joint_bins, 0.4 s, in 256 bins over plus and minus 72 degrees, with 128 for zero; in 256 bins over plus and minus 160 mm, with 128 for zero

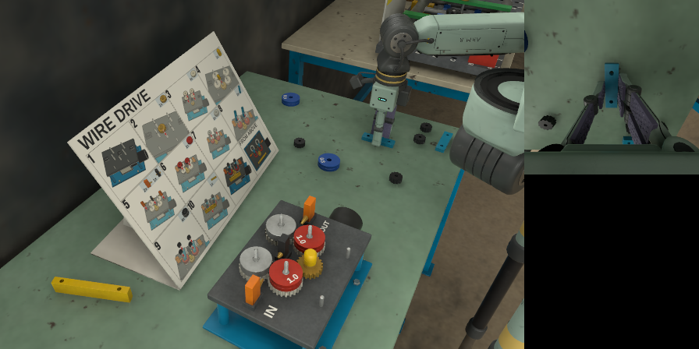R joints 113 100 -84 137 -79 87 23, 463 -219 839, 0 0 -100, 4 -100 0, 19. Torso joints 613. Base. Camera 263 681 1467, 38 -66 -65, -87 -49 0

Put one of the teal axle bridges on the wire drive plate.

128 129 130 128 130 129 128 0 128 128 128 128
